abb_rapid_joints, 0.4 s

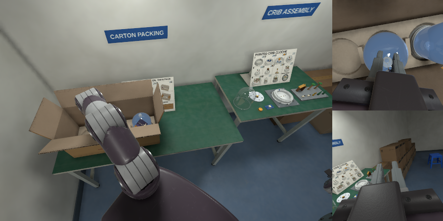R joints 30 49 30 77 -10 -76 4, 639 -470 511, 93 -33 17, -33 -94 1, 21. L joints 75 59 36 52 38 25 -84, 256 679 229, 31 15 -94, 42 -91 0, 22. Torso joints 905. Base. Head 35 52. Camera 4 46 1054, 50 35 -79, 57 -82 0
T_ROB_R: MoveAbsJ [29.6,49.4,29.7,76.7,-10.3,-75.8,3.9], vmax, fine, tool0;
T_ROB_R: g_MoveTo 20.5;
T_ROB_L: MoveAbsJ [74.7,58.7,35.5,51.8,38.5,25.1,-83.5], vmax, fine, tool0;
T_ROB_L: g_MoveTo 22.0;
Set_torso [905.5];
Set_base [0.0,0.0,0.0];
Set_head [34.9,52.1];

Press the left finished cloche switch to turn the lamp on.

T_ROB_R: MoveAbsJ [29.6,49.5,29.7,76.7,-10.3,-75.8,3.8], vmax, fine, tool0;
T_ROB_L: MoveAbsJ [74.8,59.4,35.4,51.3,38.4,25.1,-83.5], vmax, fine, tool0;
T_ROB_L: g_MoveTo 0.0;
Set_base [-0.1,-0.3,0.0];
Set_head [34.8,52.1];
